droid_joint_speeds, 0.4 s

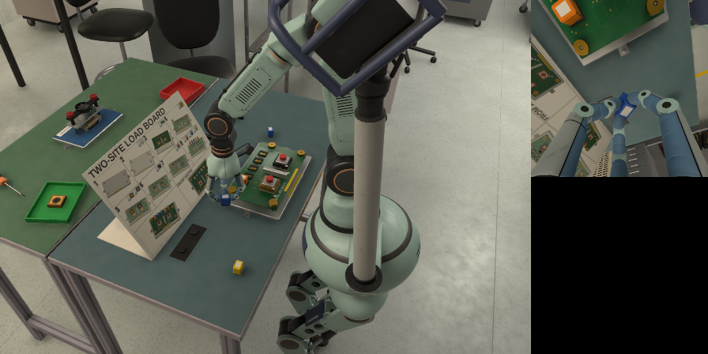R joints -5 -1 135 4 37 -111, 300 42 124, 1 5 -100, -40 92 4, 16, tips 0 -5 145, 19 10 146, -19 10 146. Torso joints 275. Base. Camera 11 847 987, 15 -71 -68, -98 -22 1

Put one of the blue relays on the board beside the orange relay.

[0.93, 0.00, 0.02, 0.31, 0.04, -0.37, 0.99, 0.000, -0.003, 0.002, 0.000, 0.000, 0.000, 0.000, 0.000, 0.000, 0.000, 0.000, 0.000, 0.000]
